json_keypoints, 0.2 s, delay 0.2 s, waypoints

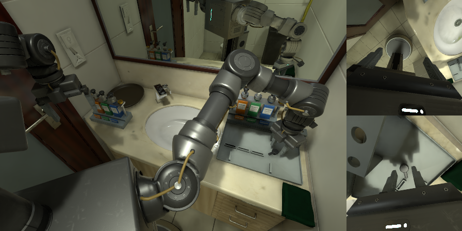R 164 -742 52, 0 0 -100, -100 -6 0, 39. L 386 -22 342, 0 0 -100, 0 -100 0, 110. Base. Camera -92 -237 690, 69 -16 -71, -31 -95 -9
{"right": {"points": [163.6, -741.2, 172.1, 193.0, -739.9, 52.1, 134.1, -743.5, 52.1]}, "left": {"points": [386.4, -22.1, 462.4, 386.4, -87.1, 342.4, 386.4, 42.9, 342.4]}, "base": [0.0, 0.0, 0.000]}

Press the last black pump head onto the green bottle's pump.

{"right": {"points": [163.5, -741.2, 144.1, 193.0, -740.0, 24.1, 134.1, -743.3, 24.0]}, "left": {"points": [386.6, -22.1, 462.1, 386.6, -87.1, 342.1, 386.6, 42.9, 342.2]}, "base": [-0.1, 0.0, 0.000]}
